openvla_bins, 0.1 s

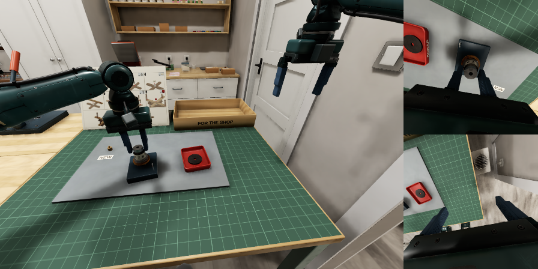R 268 -122 412, 0 83 55, 100 -5 8, 110. L -197 39 455, 0 84 55, -96 15 -23, 35. Base. Camera 381, 0 -84 -54

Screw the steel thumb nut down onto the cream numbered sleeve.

128 128 128 128 128 128 255 128 128 128 127 92 104 81 128 128 128
